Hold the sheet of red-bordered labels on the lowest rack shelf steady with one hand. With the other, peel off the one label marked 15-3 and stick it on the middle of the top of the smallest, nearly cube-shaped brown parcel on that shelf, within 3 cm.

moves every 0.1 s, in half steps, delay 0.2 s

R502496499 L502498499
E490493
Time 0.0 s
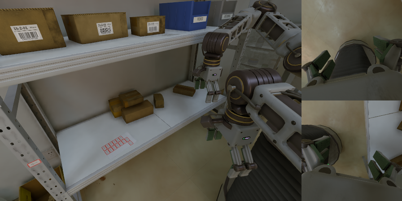C534 R555587391500600499486501599112e631512455 L546594315500600500486500599112e569550218

E465475
L502496499 E432451
E402429
E384416
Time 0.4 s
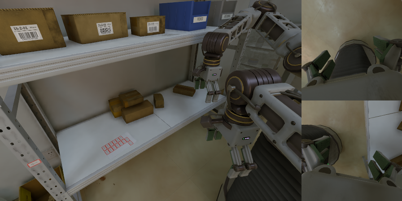C534 R555587391500600499486501599112e631512455 L546594315500600500486500599112e569550218

E385417
E404431
E438455
hold
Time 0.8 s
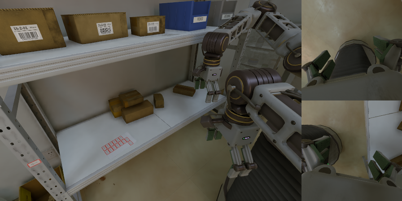C534 R555587391500600499486501599112e631512455 L546594315500600500486500599112e569550218

hold
hold
hold
hold
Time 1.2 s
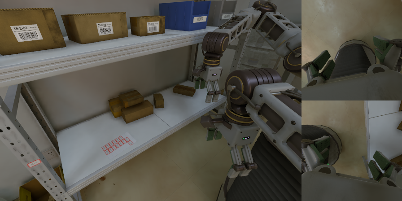C534 R555587391500600499486501599112e631512455 L546594315500600500486500599112e569550218

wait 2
R503494499 L501494498
R503486499e496492501 L501486498e500490500
R503476499e496480501 L503476499e500480500
R503468499e496470501 L503468499e499470502
R503462499e496466501 L503462499e499464502
R501452498e496464501 L503454499e499460502
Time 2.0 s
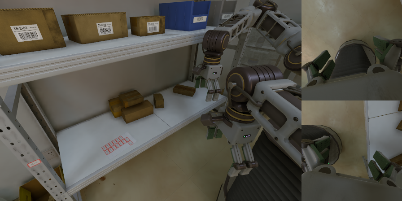C534 R555584391500600499486501599112e632508455 L546591315500600500486500599112e569546218

R501446498e497464501 L503448499e499458502
R503452499e497464501 L503452499e499460502
R502458501e497464501 L501458498e499462502
R502458501e496464501 L501460498e499464502
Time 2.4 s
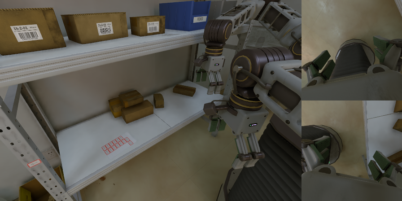C534 R555574390500600499486501599112e632499455 L546581315500600500486500599112e569536218

R503460499e495464502 L501460498e499464502
R503454499e495462502 L503454499e499458502
R503452499e496458501 L503452499e499454502
R503454499e496458501 L503454499e499456502
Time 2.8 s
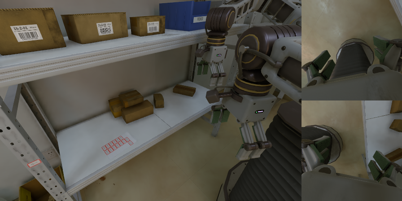C534 R555566391500600499486501599112e632491455 L546573315500600500486500599112e569528218

R503454499e496460501 L503456499e499458502
R501456498e496462501 L501456498e499460502
R501460498e496466501 L501460498e499464502
R503466499e495468502 L503466499e499468502
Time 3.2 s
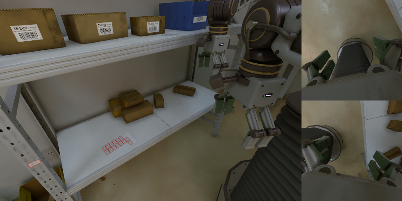C534 R555556391500600499486501599112e632481455 L546563315500600500486500599112e569518218

R503458499e495464502 L503460499e499464502
R503452499e496460501 L503454499e499458502
R503454499e496462501 L503454499e499458502
R503458499e495464502 L503458499e499462502
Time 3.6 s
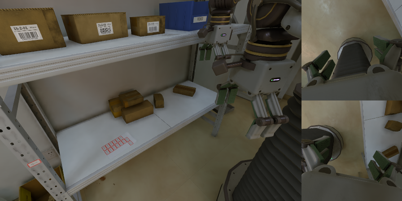C534 R555548391500600499486501599112e632473455 L546555315500600500486500599112e569510218

R503458499e495462502 L501458498e499462502
R503456499e496460501 L501456498e499458502
R503456499e496462501 L503458499e499460502
R503458499e496464501 L503460499e499462502
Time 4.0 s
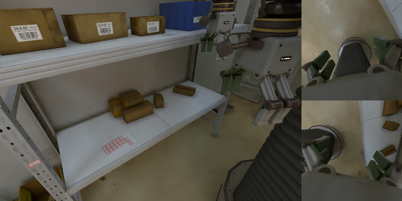C534 R555539391500600499486501599112e632464455 L546546315500600500486500599112e569502218

R503460499e495464502 L503460499e499462502
R503456499e495462502 L503454499e499458502
R503454499e496460501 L503454499e499458502
R503456499e496462501 L503456499e499460502
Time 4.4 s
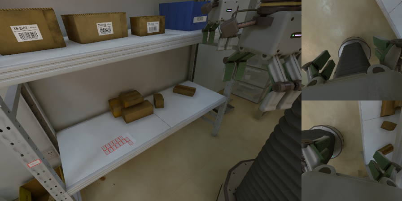C534 R555531391500600499486501599112e632456455 L546538315500600500486500599112e569493218

R503460499e495466502 L503462497e500464500
R503464499e493466502 L501466496e500464500
R503474499e493468502 L501474498e500470500
R503484499e493482502 L503482499e499482502
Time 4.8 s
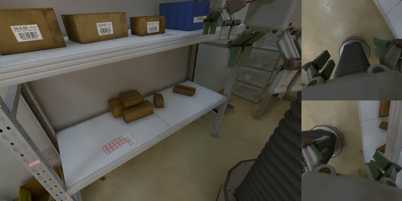C534 R555522391500600499486501599112e632447455 L546529315500600500486500599112e569484218

hold
hold
hold
hold
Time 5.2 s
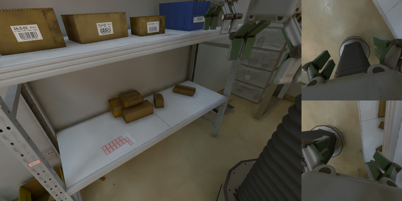C534 R555520391500600499486501599112e631444455 L546527315500600500486500599112e569482218

hold
hold
hold
R501498496500498500500
R499502496
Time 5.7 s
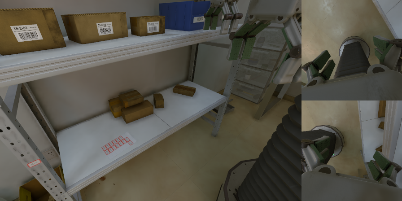C534 R555520391500600499486501599112e631444455 L546527315500600500486500599112e569482218

R498506495502496501500
R496508492501494503500
R495512490501492503500e478528509
R493514489501492503500e473536510
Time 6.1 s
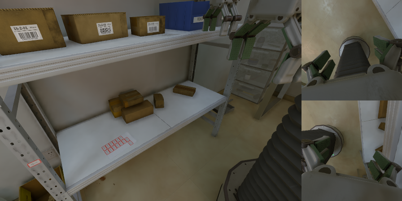C534 R554522390499600500483500599112e629446455 L546527315500600500486500599112e569482218

R492518487501492503500e469536508
R490520486499492502500e471540509
R490520486499492502500e471546509
R491524484501492504500e473552510
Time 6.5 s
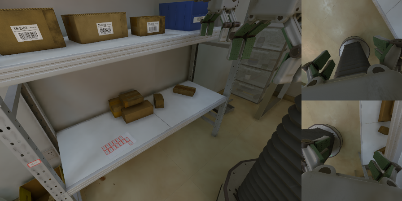C534 R552526387498600500477500597112e624453457 L546527315500600500486500599112e569482218

R489524483501492504500e470554506
R489526483499492504500e473560505
R487528483498494506500
R489528483497494508500
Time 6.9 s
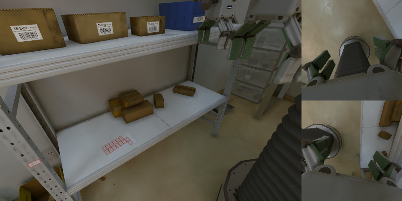C534 R549532384496600499472499596112e618464459 L546527315500600500486500599112e569482218

R491530484498496506500
R490530486498496506500
R490530488497498508500e493574495
R491530490497500508500e499566496
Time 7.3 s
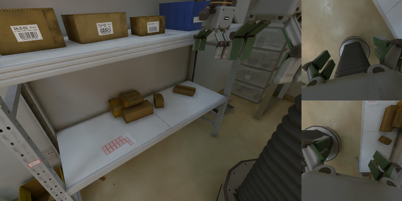C534 R546539381492600497468500595112e615478459 L546527315500600500486500599112e569482218

R494530494498504506500e506572496
R495530496498504506500e511576493
R496528501498506506500e516570491
R497530503498506506500e520566490
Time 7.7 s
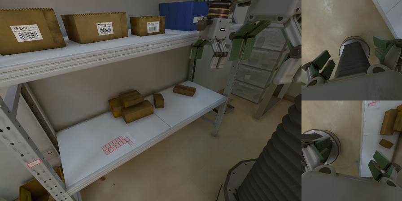C534 R543547380488599496470500595112e616492458 L546527315500600500486500599112e569482218

R500530506498508506500e522560487
R502528507499510504500e524558487
R503526510501510503500e522552487
R504526512501510503500e524548485
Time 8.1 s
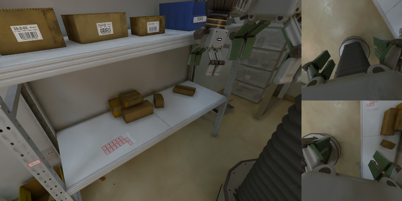C534 R542554381484599495476501597112e622506456 L546527315500600500486500599112e569482218

R506526513501510503500e526542486
R506522513501510503500e526538486
R507520515502510501500e524532487
R507516515502508501500e521526488
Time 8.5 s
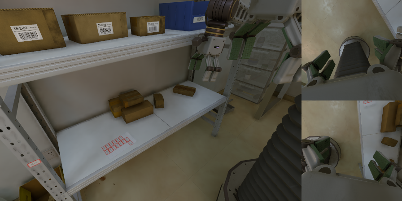C534 R543560384483598496483501599112e628515453 L546527315500600500486500599112e569482218

R509516512502506501500e518522492
R507512509502506501500e513518492
R506508508502506501500e509514493
R504504506502504501500e506508496
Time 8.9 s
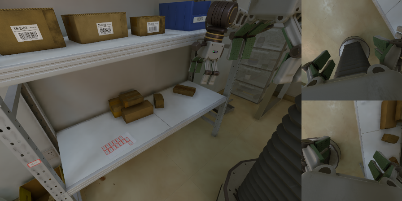C534 R544564387482598498488500599112e632520450 L546527315500600500486500599112e569482218

R505502504e503506497
hold
hold
hold
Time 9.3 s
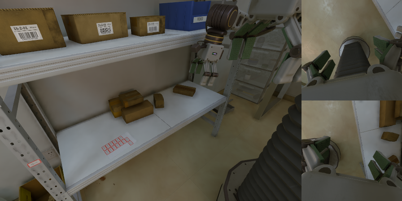C534 R545565388482598499490499600112e634521450 L546527315500600500486500599112e569482218

hold
hold
R503494497
hold
R505494498
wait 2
